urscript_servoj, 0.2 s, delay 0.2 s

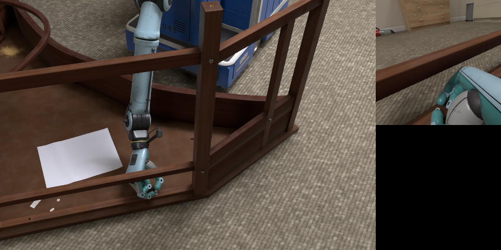R joints -15 105 28 22 -38 -30 74, 974 316 49, 3 64 -77, 100 -4 0, 3, tips 21 41 128, 22 72 130, 8 51 88, -12 49 76, -26 47 69. Camera 1666 823 1287, -60 -34 -72, -51 86 2
servoj([-0.2628, 1.8262, 0.4846, 0.3760, -0.6712, -0.5189, 1.2981])
rq_move(249)
set_thumb([0.021, 0.041, 0.128])
set_index([0.022, 0.072, 0.130])
set_middle([0.008, 0.051, 0.088])
set_ring([-0.012, 0.049, 0.076])
set_little([-0.026, 0.047, 0.069])

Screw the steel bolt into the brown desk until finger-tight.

servoj([-0.2556, 1.8341, 0.4660, 0.3860, -0.7180, -0.5277, 1.3271])
rq_move(254)
set_thumb([0.021, 0.043, 0.128])
set_index([0.022, 0.069, 0.130])
set_ring([-0.012, 0.048, 0.079])
set_little([-0.025, 0.047, 0.070])
